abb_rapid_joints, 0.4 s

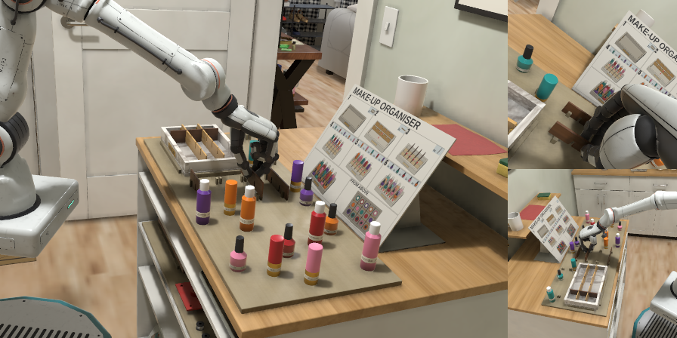R joints -6 9 111 25 27 -50, 654 133 69, 6 3 -100, 91 41 7, 0, tips 21 55 176, 34 76 178, 9 76 178, -14 58 85, -30 58 77. Torso joints 361. Camera 702 -1221 668, -3 92 -40, 99 7 8
MoveAbsJ [-6.2,8.9,111.4,24.6,27.0,-50.2], vmax, fine, tool0;
g_MoveTo 0.0;
Set_thumb [21.1,55.1,175.9];
Set_index [33.8,75.8,177.6];
Set_middle [9.1,76.3,177.9];
Set_ring [-13.8,58.0,85.0];
Set_little [-29.9,57.9,76.5];
Set_torso [360.9];

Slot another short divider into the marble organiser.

MoveAbsJ [-6.2,7.3,109.3,19.4,31.0,-46.8], vmax, fine, tool0;
Set_thumb [22.1,63.7,173.2];
Set_index [32.7,71.1,176.0];
Set_middle [8.4,72.4,175.7];
Set_ring [-14.7,59.3,80.0];
Set_little [-30.3,59.4,71.9];
